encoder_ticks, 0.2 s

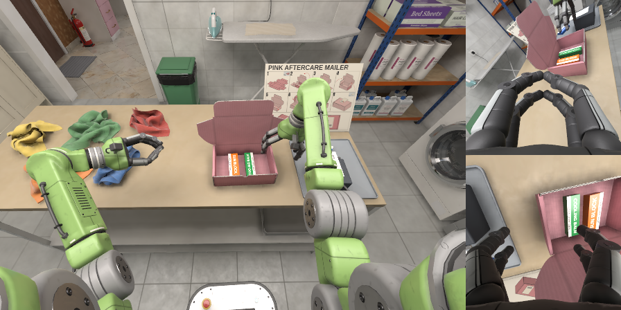R joints 6 1 89 22 64 -139 -29, 561 -204 944, 6 16 -98, 17 97 17, 108, tips 18 -62 147, 18 62 147, -18 62 147, -18 -62 147. L joints 34 -24 85 48 114 -122 24, 533 215 1021, 48 -81 -35, -80 -25 -54, 0, tips 18 6 146, 18 -7 146, -18 -6 145, -18 7 146. Torso joints 662. Base. Head -3 52. Camera 108 -4 1502, 62 -3 -78, -6 -100 0
2114,2054,3061,2297,2773,462,1721,108,18,-62,147,18,62,147,-18,62,147,-18,-62,147,2430,1774,3018,2589,3343,654,2320,0,18,6,146,18,-7,146,-18,-6,145,-18,7,146,662,0,0,2048,2011,2635

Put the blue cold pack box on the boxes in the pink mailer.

2165,2075,3039,2301,2736,465,1705,109,18,-62,147,18,62,147,-18,62,147,-18,-63,147,2430,1774,3018,2589,3342,655,2320,0,18,3,145,18,-4,144,-18,-3,144,-18,4,145,662,0,0,2048,2011,2635
